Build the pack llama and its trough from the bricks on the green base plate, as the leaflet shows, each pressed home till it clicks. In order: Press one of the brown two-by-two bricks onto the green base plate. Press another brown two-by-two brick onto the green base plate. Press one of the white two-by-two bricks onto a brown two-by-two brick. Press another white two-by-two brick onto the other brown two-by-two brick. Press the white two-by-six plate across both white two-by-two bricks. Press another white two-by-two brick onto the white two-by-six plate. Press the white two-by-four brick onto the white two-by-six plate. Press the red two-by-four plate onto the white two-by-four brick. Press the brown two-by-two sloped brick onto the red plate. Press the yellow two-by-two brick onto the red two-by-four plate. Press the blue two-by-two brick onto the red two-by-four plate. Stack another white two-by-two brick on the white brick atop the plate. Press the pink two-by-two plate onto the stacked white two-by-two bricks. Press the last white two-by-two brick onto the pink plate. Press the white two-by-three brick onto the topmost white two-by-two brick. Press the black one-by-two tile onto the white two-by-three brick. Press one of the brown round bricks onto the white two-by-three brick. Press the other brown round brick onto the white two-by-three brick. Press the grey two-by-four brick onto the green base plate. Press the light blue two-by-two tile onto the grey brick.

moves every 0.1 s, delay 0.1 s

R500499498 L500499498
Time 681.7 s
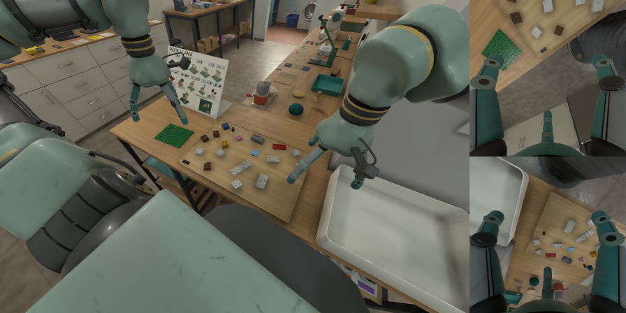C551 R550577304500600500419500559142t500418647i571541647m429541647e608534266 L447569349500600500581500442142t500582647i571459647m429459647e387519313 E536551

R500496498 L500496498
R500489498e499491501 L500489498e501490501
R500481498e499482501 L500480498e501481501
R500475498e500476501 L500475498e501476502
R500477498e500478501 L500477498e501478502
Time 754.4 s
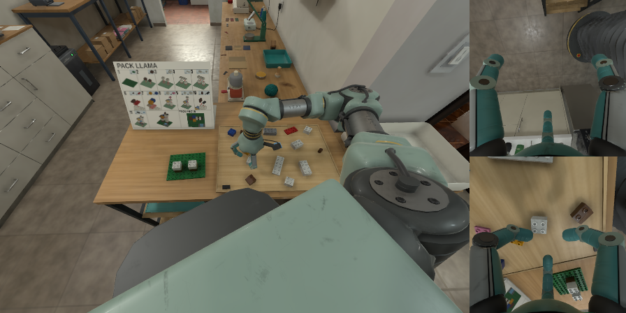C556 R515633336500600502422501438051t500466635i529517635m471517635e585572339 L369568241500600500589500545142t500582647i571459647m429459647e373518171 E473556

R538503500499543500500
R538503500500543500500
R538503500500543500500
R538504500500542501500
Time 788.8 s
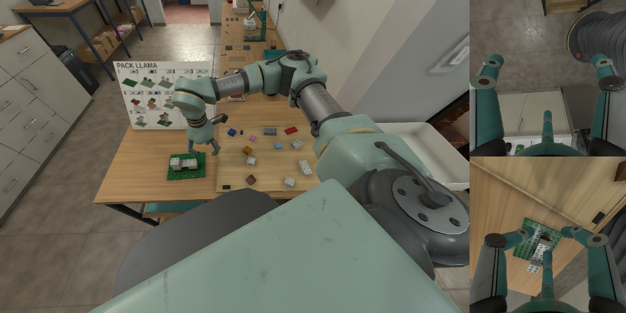C556 R478621340503600504508504400049t500467647i528516646m472516647e546554351 L369568240500600500589500545142t500582647i571459647m429459647e373517170 E473556

R590509506498470500500
R590509502498470500500
R590509498498471500500
R590509495499471500500
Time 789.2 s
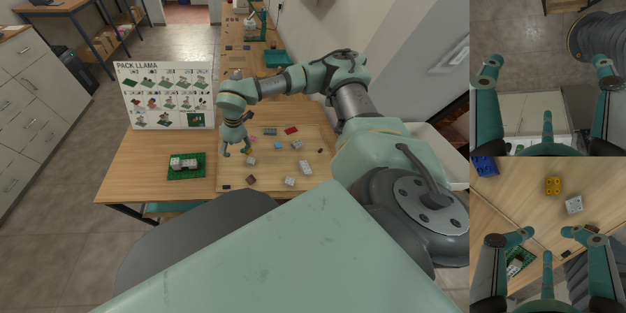C556 R505624341501600503538502408049t500467647i528516646m472516647e573553347 L369568240500600500589500545142t500582647i571459647m429459647e373518170 E473556

R590509491499470500500
R589509488499470500500
R588509484499470500500
R587509481499470500500
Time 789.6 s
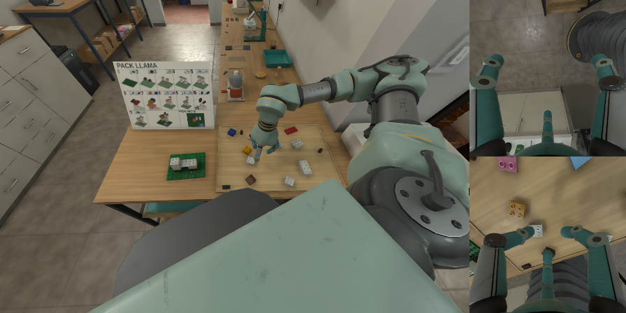C556 R528627339500600502561502421049t500467647i528516646m472516647e593552337 L369568240500600500589500545142t500582647i571459647m429459647e373517170 E473556

R587509479499470499500
R586509478499470499500
R584510478499471499500
R579511480499474499500
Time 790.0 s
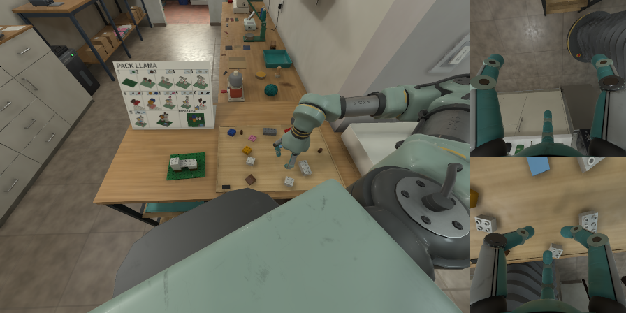C556 R557630333500600501584501446049t500467647i528516646m472516647e621552311 L369568241500600500589500545142t500582647i571459647m429459647e372517171 E473556

R564513483499481499500
R546514488
R526511493
hold
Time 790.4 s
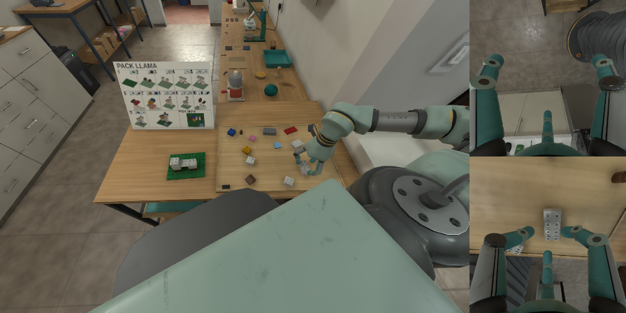C556 R573634329500600500592500461049t500467647i528516646m472516647e629551295 L368567241500600500589500545142t500582647i571459647m429459647e372517171 E473556

R505502498
R502500499500500500500
hold
hold
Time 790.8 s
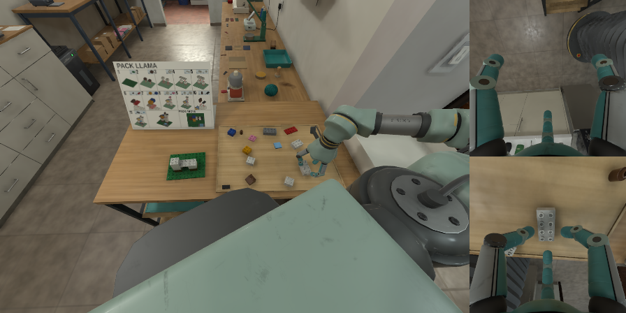C556 R575635329500600500592500461049t500467647i528516646m472516647e630551294 L368568241500600500589500545142t500582647i571459647m429459647e372517171 E473556

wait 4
R500499499
R499499499
hold
hold
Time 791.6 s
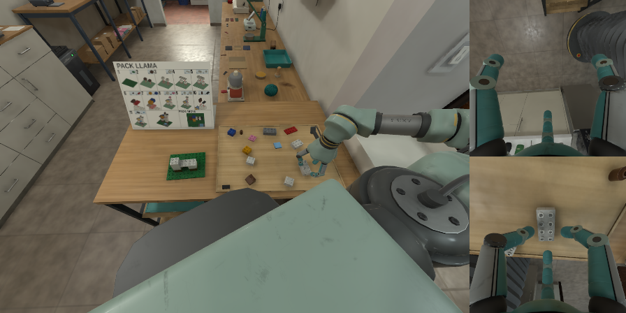C556 R574635329500600500592500461049t500467647i528516646m472516647e630551294 L368568241500600500589500545142t500582647i571459647m429459647e372517171 E473556

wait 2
R499504499
R498510499
R498515500500499500500
R499516500
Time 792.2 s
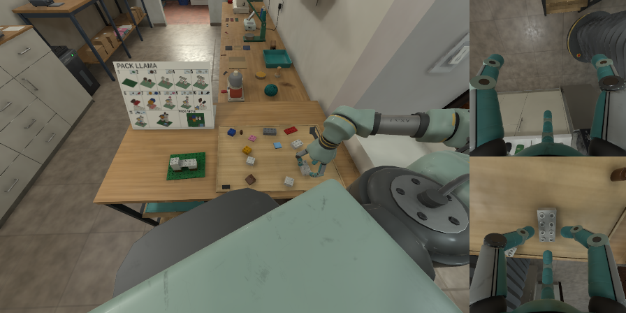C556 R574637329500600500592500461049t500467647i528516646m472516647e629551296 L368568241500600500589500545142t500582647i571459647m429459647e372517171 E473556

R500514500
R500511499
hold
hold
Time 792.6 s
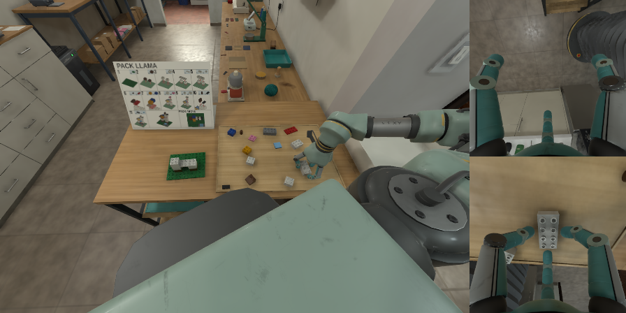C556 R574641329500600500592500462049t500467647i528516646m472516647e628552298 L368568241500600500589500545142t500582647i571459647m429459647e372517171 E473556

hold
hold
Rt500505500i497498500m504498500
Rt500511500i491495500m509495500
Rt500504499i495497499m506497499
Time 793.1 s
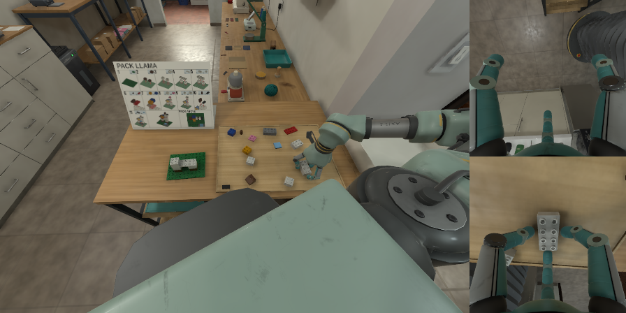C556 R574642329500600500592500462048t500468647i528516646m472516647e628552298 L368568241500600500589500545142t500582647i571459647m429459647e372517171 E473556

Rt500502500i498499500m502499500
Rt500502499i498499499m502499499
Rt500510498i491495497m510495497
Rt500515495i484491493m516491493
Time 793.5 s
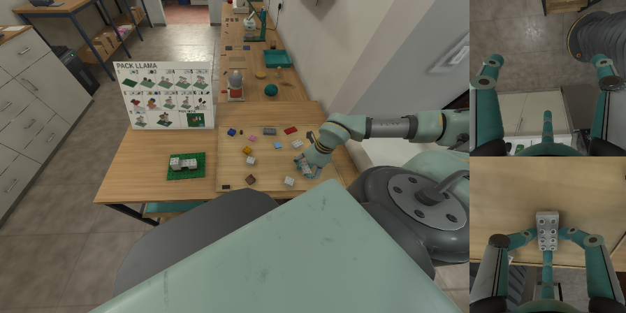C556 R573642329500600500592500462037t500473647i523514646m477513646e628552298 L368568241500600500589500545142t500582647i571459647m429459647e372517171 E473556

Rt500514495i484490493m517490492
Ri483489492
R500493499
R498487500t500513494
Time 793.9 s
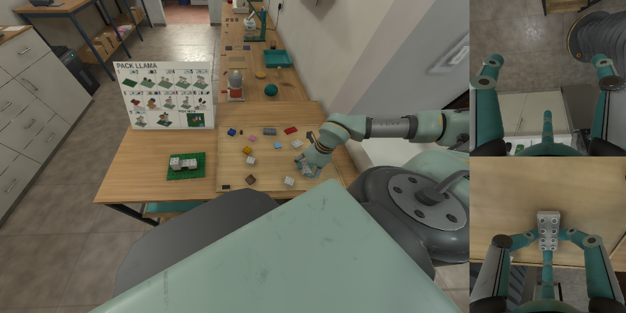C556 R573642329500600500592500462031t500477646i521513646m480511646e628552298 L368568241500600500589500545142t500582647i571459647m429459647e372517171 E473556

R487480503500496500500m516491492
R473476508500491500500
R451477515500482500500t500514494i483488491m517491491
R432481520500474500500i482488491
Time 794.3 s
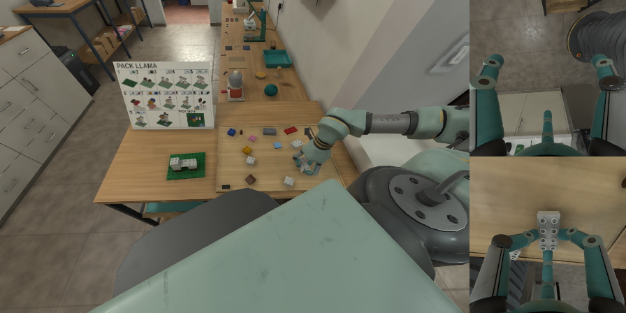C556 R567636331500600500595500468031t500477646i521513646m481511646e626552302 L368567241500600500589500545142t500582647i571459647m429459647e372517171 E473556

R419485523500468500500e444500580
R413487524500466500500e432498582
R411487522500465500500e424492578
R411487519500465500500
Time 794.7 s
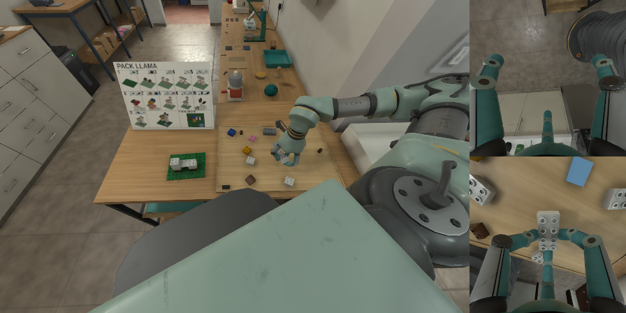C556 R543632338500600500600500501031t500477646i521513646m481511646e608552326 L368568241500600500589500545142t500582647i571459647m429459647e372517171 E473556

R410487514500465500500
R409487510500465501500
R408487505500465501500
R408487500500464501500
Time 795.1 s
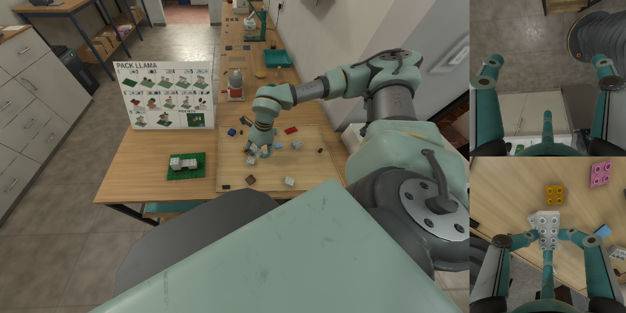C556 R519629342501600500595499533031t500477646i521513646m481511645e590550340 L369567241500600500589500545142t500582647i571459647m429459647e373517171 E473556

R408487494500464501500
R409487490500464501500
R409487485500465501500
R410488482500465501500
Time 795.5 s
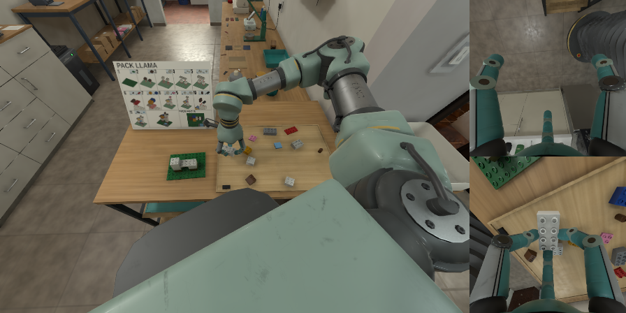C556 R488625341500600500573500568031t500477646i521513646m481511645e555546350 L369568240500600500589500545142t500582647i571459647m429459647e373517170 E473556

R412490481500466501500
R417492481500468501500
R433497485501477501500
R452502488
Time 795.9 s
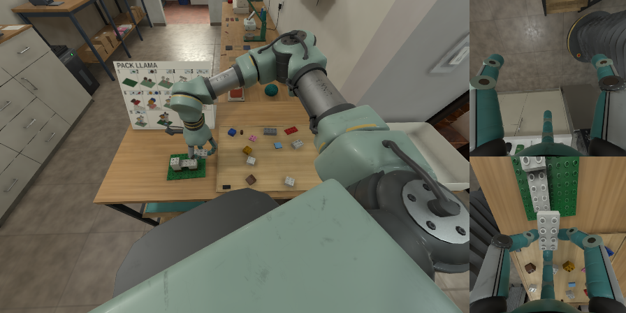C556 R463623335501600500546500589031t500477646i521513646m481511645e529544349 L369568240500600500589500545142t500582647i571459647m429459647e373517170 E473556

R473504493
R487503496500498501500
hold
Ri482488491m516492492
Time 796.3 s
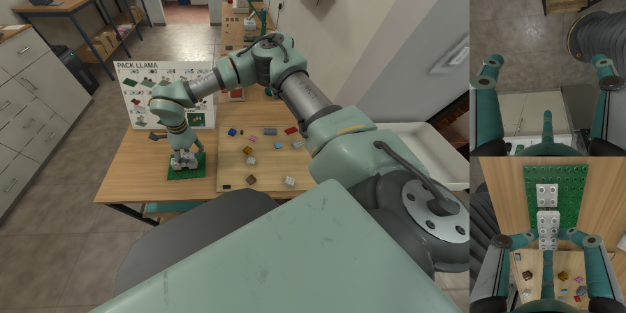C556 R456624334500600500542500591031t500477646i521513646m481511645e523545348 L369568240500600500589500545142t500582647i571459647m429459647e373517171 E473556

R501499499
hold
hold
hold
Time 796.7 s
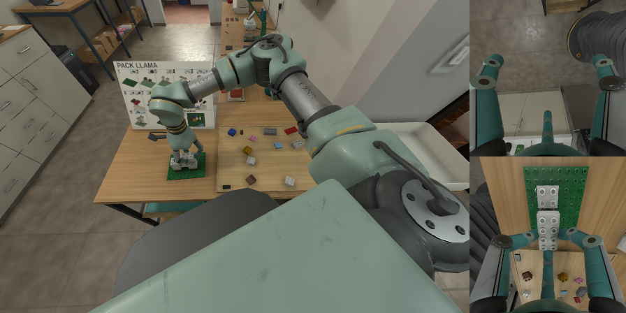C556 R455624334500600500542500591031t500477646i522513646m481512645e522545348 L369568240500600500589500545142t500582647i571459647m429459647e373517170 E473556

R503499500
hold
R503499500
hold
hold
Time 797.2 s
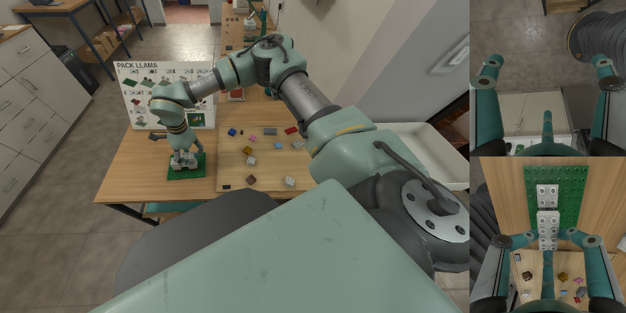C556 R456624334500600500542500591031t500477646i521513646m481512645e522545348 L369568240500600500589500545142t500582647i571459647m429459647e373517170 E473556

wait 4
R502504498500500502500
R502509498500500503500
R502514498
R501515499
